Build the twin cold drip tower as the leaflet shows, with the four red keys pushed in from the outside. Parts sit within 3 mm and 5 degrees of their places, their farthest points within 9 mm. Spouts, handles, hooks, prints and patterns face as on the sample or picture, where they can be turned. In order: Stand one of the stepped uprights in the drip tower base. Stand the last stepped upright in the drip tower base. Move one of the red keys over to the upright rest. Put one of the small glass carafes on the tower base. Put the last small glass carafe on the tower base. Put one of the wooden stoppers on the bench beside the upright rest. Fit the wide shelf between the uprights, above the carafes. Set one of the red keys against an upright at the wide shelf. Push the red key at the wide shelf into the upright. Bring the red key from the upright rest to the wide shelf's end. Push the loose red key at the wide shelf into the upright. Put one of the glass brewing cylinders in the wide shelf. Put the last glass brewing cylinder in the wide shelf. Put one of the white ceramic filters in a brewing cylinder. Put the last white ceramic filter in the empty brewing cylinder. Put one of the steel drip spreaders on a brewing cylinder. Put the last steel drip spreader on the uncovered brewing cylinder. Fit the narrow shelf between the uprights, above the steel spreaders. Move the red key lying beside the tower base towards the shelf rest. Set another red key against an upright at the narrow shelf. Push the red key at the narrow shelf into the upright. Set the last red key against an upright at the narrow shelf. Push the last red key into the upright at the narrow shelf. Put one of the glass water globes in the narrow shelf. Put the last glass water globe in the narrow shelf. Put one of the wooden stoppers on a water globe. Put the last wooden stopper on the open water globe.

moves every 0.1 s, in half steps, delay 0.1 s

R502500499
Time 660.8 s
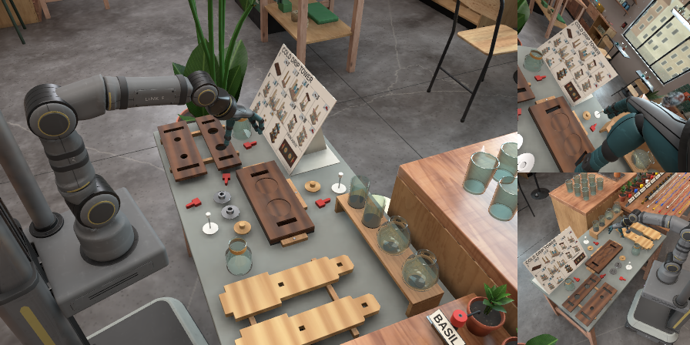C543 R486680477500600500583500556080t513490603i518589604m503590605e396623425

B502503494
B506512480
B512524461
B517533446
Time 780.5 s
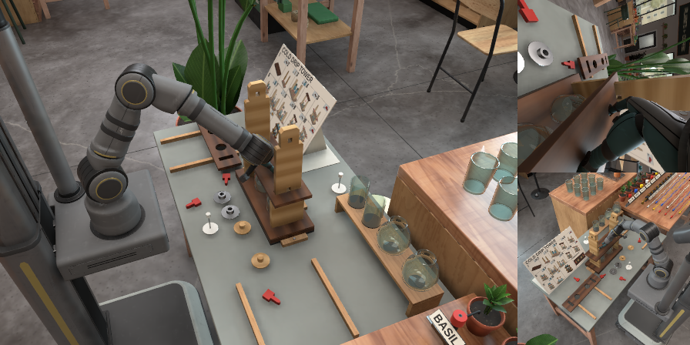C543 R506717489549585519465499594058t514492604i514588604m506538553e429633463

hold
Rt500499500
hold
hold
hold
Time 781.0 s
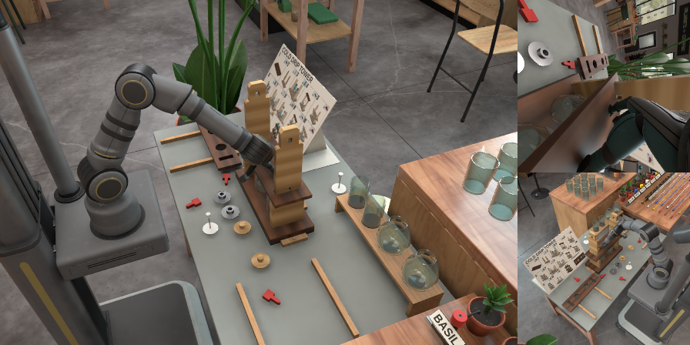C543 R506717489549585519465499594059t514491604i514588604m506538553e429633463

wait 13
R499498498
R498494497
R493486497
R487476494i500501500
R481468492t499499500m500499504
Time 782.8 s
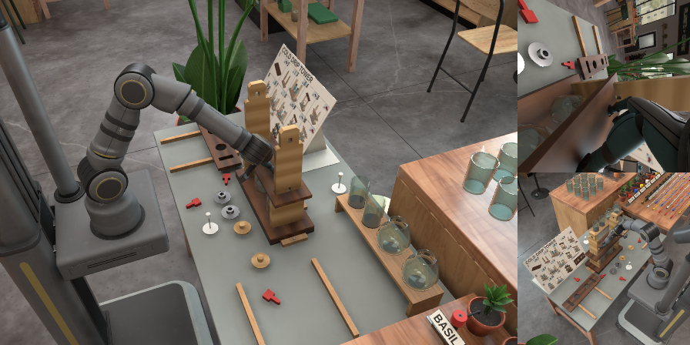C543 R505715489549585519465499594059t514491604i514588604m506538553e428632462

R483468491i499501500m500500505
R487476494m500500505
Rm500500505
hold
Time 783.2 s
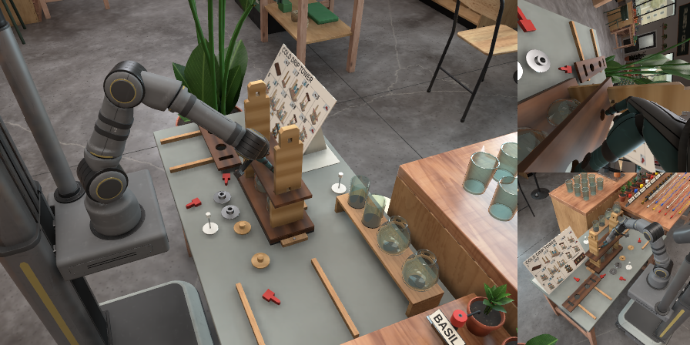C543 R502711488549585519465499594061t513490603i513589604m506538558e424630460

Rm499499504
Rt500499500
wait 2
Ri501500500m500500504
Ri502500500m500504519
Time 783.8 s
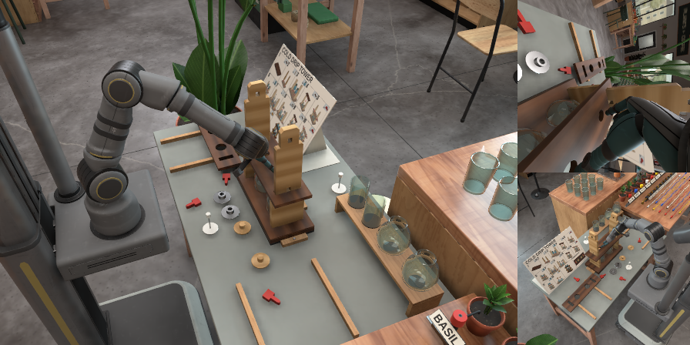C543 R502710488549585519465499594061t513489603i513589604m505537562e424630460

Ri504500500m499522536
Ri504501500m498544537
Rm497544523
Rm501534507
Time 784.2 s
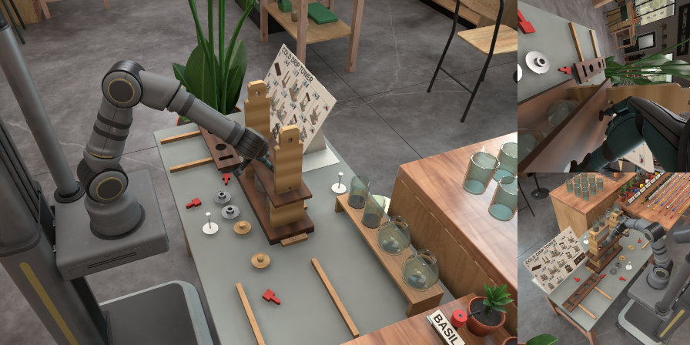C543 R502710488549585519465499594069t513489603i516586605m503555598e424630460

Rm501517500
hold
R500498500
R500492500
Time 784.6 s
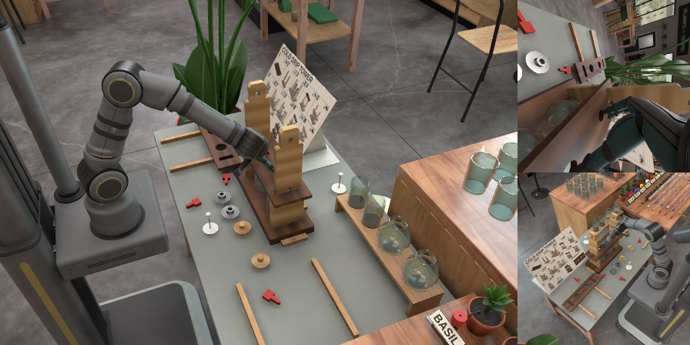C543 R502710488549585519465499594080t513489603i518588605m503589605e424630460

R500486500
R501476497
R501466497
R502458499
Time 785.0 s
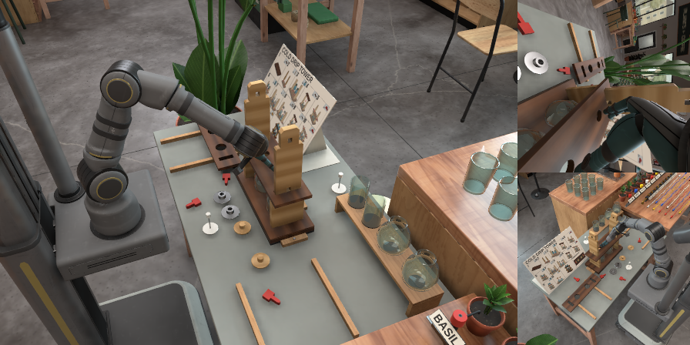C543 R502709488549585519465499594080t513489603i518588605m503590605e423629459

R500458500
R500466500
R502476499
hold
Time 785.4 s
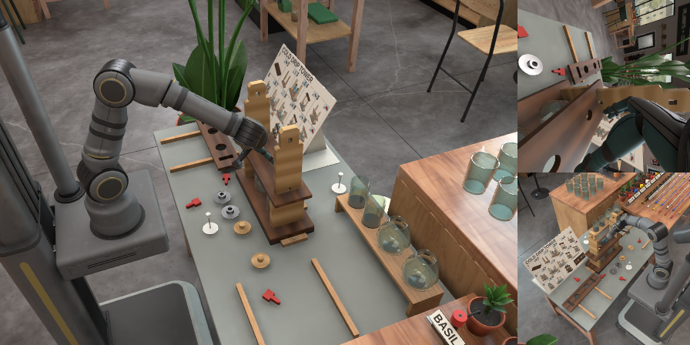C543 R502701487549585519465499594080t513489603i518588605m503590605e419628458

R502494499
hold
hold
hold
hold
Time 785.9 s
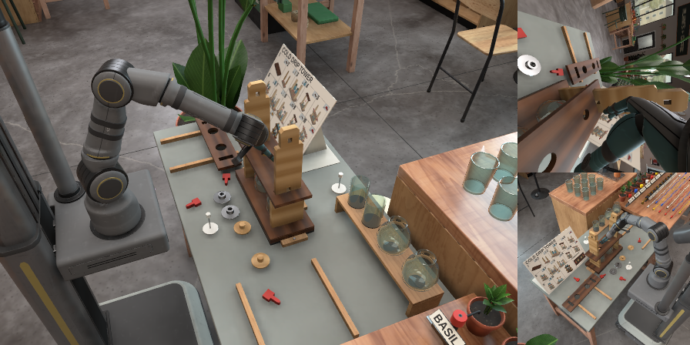C543 R502700487549585519465499594080t513489603i518588605m503590605e419628457

R500492500e500492504
R500478500e500478504
R500460500e500462504
R502444499e498450501
R502434499e496446498
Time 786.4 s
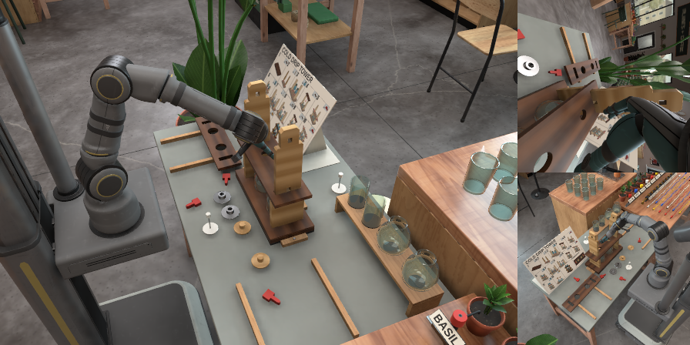C543 R502696487549585519465499594080t513489603i518588605m503590605e419622458

R502438499e498446497
R500444500e499448498
R502448499e500448500
R502448499e500448500
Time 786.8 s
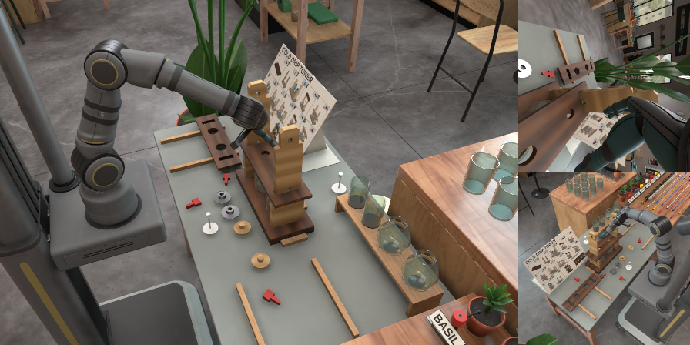C543 R502687487549585519465499594080t513489603i518588605m503590605e419615458

R502450499e503448501
R500448500e501448502
R500452500e503448501
R500462500e505452504
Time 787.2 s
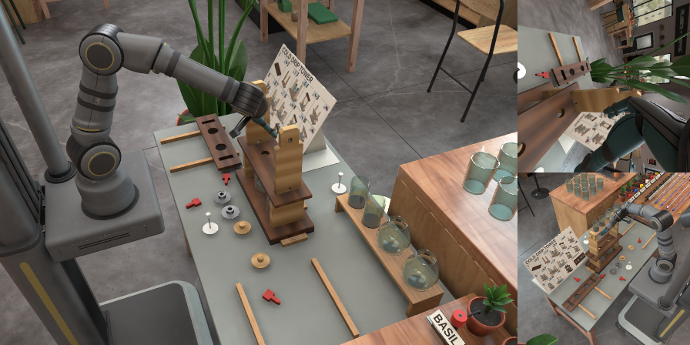C543 R502677487549585519465499594080t513489603i518588605m503590605e419604458

hold
hold
hold
hold
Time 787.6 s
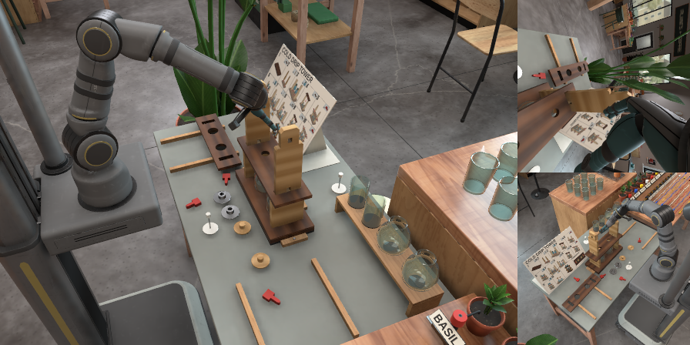C543 R502673487549585519465499594080t513489603i518588605m503590605e419600458

hold
Rt500501500i500499500m500499500
R502490499501504502500t500506501i500494500m500493500
R501478502501508502500t500511501i500489500m500488500
R501458506502516503500t499515501i500490500m500487500
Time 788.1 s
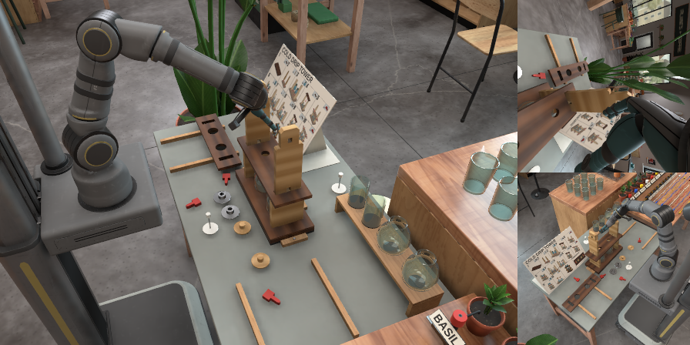C543 R502673487549585519465499594080t513491604i517585606m503588605e419600458

R500440512500524504500t499513500i500490499m500488500
R501424518496534509500t500512500i500494500m500488500
R500414523494540513500i500493500m500497500
R501414530491542517500t500503500i500497500m500499500
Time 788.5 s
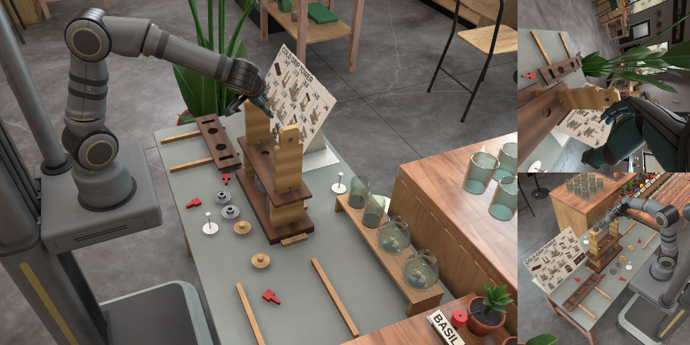C543 R502664489549586513477498597052t513507604i517572605m504572605e414598455

R498418532490542518500t500502500m500499500
R496424533486542520500t500513499i500492500m500494500
R492430533484542519500t500501500i500498500m500498500
R486436534482542520500t500505500i500495500m500498500
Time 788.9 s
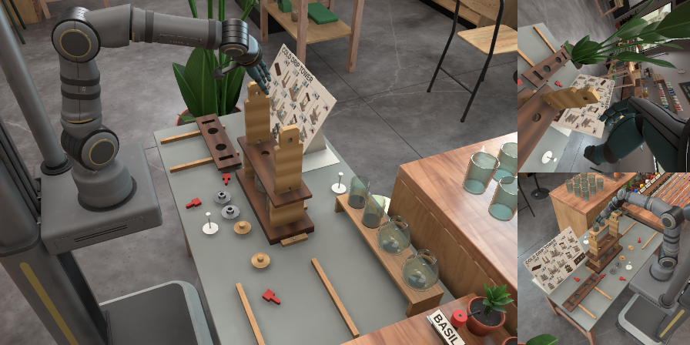C543 R501649494539592494504505600038t513516604i517565605m504567605e409597453

R479444536481540518500t500495500i500502500
R469458535478540518500t500496500
R463472531477540516500
R454490525477540516500
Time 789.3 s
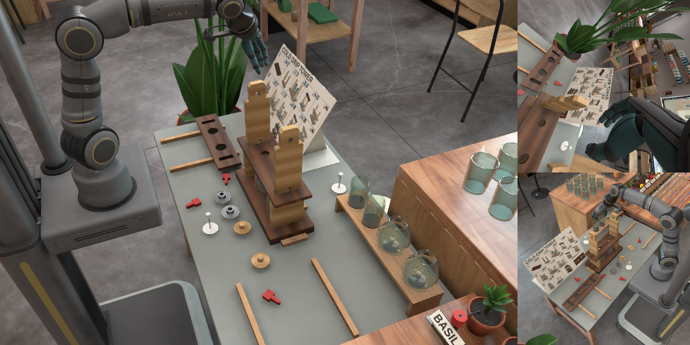C543 R497640499527593477524516596040t513514604i517566605m504567605e409597456

R451504520477540516500
R450520514476538514500
R451534508475538513500
R453544503473538509500
